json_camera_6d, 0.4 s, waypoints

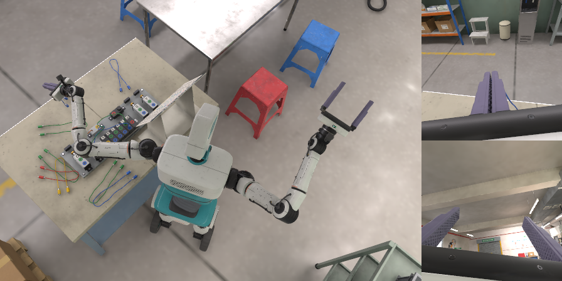R 581 -185 1421, 54 -81 -25, 84 53 11, 128. L -897 -298 1937, -83 -21 51, 45 -79 42, 2. Base. Camera 1995, 10 -43 -90
{"right": {"position": [0.581, -0.185, 1.421], "rotation": [-0.045, 0.265, -0.963, 0.844, 0.527, 0.106], "gripper": 0.128}, "left": {"position": [-0.897, -0.298, 1.937], "rotation": [-0.317, -0.578, -0.752, 0.453, -0.789, 0.416], "gripper": 0.002}, "base": [0.000, 0.000, 0.000]}

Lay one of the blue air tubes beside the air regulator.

{"right": {"position": [0.581, -0.185, 1.420], "rotation": [-0.045, 0.265, -0.963, 0.844, 0.526, 0.106], "gripper": 0.128}, "left": {"position": [-0.822, -0.262, 2.049], "rotation": [-0.330, -0.772, -0.543, 0.741, -0.568, 0.358], "gripper": 0.004}, "base": [0.000, 0.000, 0.000]}
